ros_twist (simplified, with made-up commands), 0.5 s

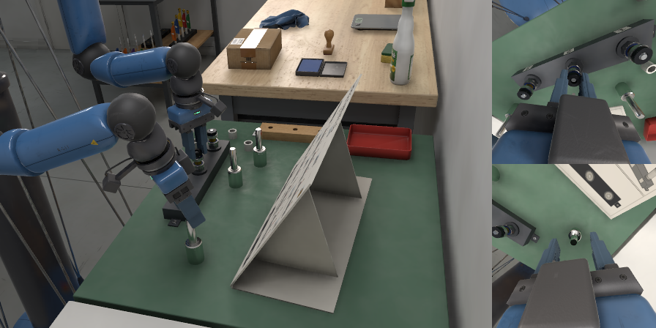R 439 -160 126, 22 20 -95, 68 -73 0, 56. L 359 104 89, 0 0 -100, 57 82 0, 24. Base. Camera 743 -810 669, -23 81 -54, 97 24 -7

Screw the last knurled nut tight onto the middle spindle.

right_twist: {linear: {x: 0.000, y: 0.000, z: 0.000}, angular: {x: 0.00, y: 0.00, z: 0.00}}
right_gripper: {position: 0.056}
left_twist: {linear: {x: 0.000, y: 0.000, z: 0.000}, angular: {x: 0.00, y: 0.00, z: -1.46}}
left_gripper: {position: 0.000}
cmd_vel: {linear: {x: 0.000, y: 0.000}, angular: {z: 0.000}}
